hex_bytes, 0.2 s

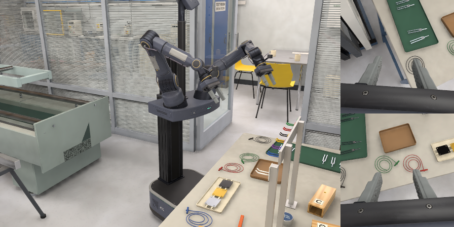R 253 506 1630, 50 75 -43, -65 0 -76, 53. L 614 505 1942, 35 75 -56, -84 0 -54, 53. Base. Camera 1634, -1 34 94, 100 2 0

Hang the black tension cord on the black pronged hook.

7708909048107FD7E883E7328B28D2800800800853800800800
